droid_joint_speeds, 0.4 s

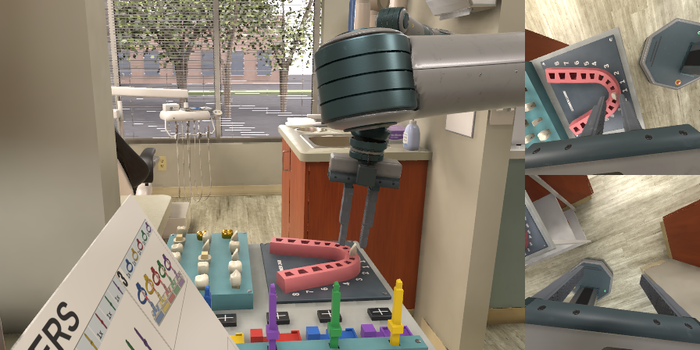R joints 100 47 -82 125 -76 98 -101, 476 -213 228, 0 0 -100, 0 -100 0, 128. L joints 88 52 -103 137 73 -82 18, 442 239 39, 9 3 -100, -93 -36 -10, 29. Torso joints 751. Base. Camera 246 1055 374, 42 -87 -24, -90 -44 0

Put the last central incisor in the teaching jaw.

[0.00, 0.00, 0.00, 0.00, 0.00, 0.00, 0.00, 0.00, 0.05, 0.11, 0.07, -0.49, 0.24, 0.07, -0.51, 0.77, 0.000, 0.000, 0.000, 0.000]
